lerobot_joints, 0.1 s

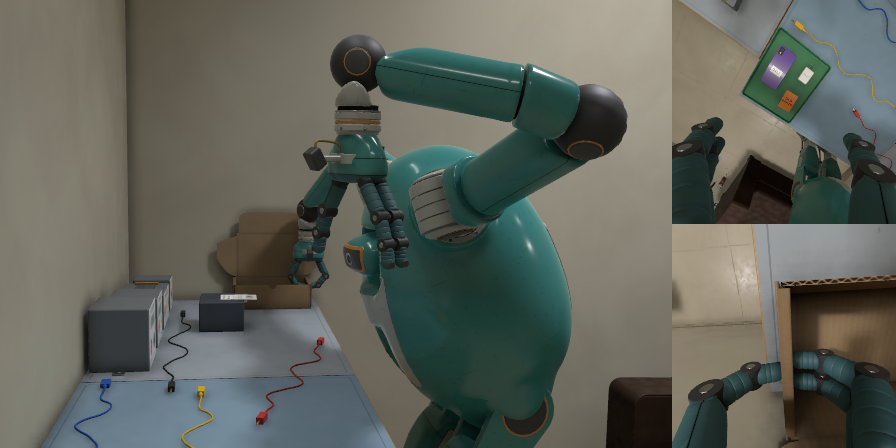R joints 86 119 -130 73 143 -47 -56, 166 -754 800, 0 -1 -100, 100 -2 0, 5, tips 0 -8 128, 12 14 128, -12 13 129. L joints 97 136 -59 120 -59 100 -46, 265 473 1090, 0 0 -100, 50 -87 1, 126, tips 0 75 145, 12 -74 147, -12 -74 147. Torso joints 426. Base. Camera 450 1436 1224, -16 -98 -10, -99 16 1
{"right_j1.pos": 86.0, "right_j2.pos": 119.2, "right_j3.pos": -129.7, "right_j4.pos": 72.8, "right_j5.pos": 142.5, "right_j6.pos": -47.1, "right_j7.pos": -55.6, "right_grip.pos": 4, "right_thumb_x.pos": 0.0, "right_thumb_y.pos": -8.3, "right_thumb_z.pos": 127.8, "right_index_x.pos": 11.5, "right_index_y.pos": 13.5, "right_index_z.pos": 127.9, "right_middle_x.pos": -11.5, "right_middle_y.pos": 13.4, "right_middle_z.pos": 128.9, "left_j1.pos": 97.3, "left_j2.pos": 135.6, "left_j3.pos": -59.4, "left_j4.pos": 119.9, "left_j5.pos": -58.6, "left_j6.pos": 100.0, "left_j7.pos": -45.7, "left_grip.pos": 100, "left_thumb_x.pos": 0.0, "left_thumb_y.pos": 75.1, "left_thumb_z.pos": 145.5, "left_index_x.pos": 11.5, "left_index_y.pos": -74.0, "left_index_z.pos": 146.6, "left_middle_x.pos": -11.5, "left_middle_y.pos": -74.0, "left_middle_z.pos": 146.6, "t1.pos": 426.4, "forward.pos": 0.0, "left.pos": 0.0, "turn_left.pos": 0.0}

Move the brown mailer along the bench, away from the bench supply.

{"right_j1.pos": 85.8, "right_j2.pos": 119.7, "right_j3.pos": -129.1, "right_j4.pos": 73.5, "right_j5.pos": 141.8, "right_j6.pos": -46.9, "right_j7.pos": -55.0, "right_grip.pos": 2, "right_thumb_x.pos": 0.0, "right_thumb_y.pos": -8.8, "right_thumb_z.pos": 127.8, "right_index_x.pos": 11.5, "right_index_y.pos": 13.6, "right_index_z.pos": 128.0, "right_middle_x.pos": -11.5, "right_middle_y.pos": 13.5, "right_middle_z.pos": 128.9, "left_j1.pos": 97.3, "left_j2.pos": 135.6, "left_j3.pos": -59.2, "left_j4.pos": 119.8, "left_j5.pos": -58.5, "left_j6.pos": 100.1, "left_j7.pos": -45.7, "left_grip.pos": 100, "left_thumb_x.pos": 0.0, "left_thumb_y.pos": 75.1, "left_thumb_z.pos": 145.4, "left_index_x.pos": 11.5, "left_index_y.pos": -74.0, "left_index_z.pos": 146.6, "left_middle_x.pos": -11.5, "left_middle_y.pos": -74.0, "left_middle_z.pos": 146.6, "t1.pos": 426.1, "forward.pos": 0.0, "left.pos": -0.2, "turn_left.pos": 0.0}
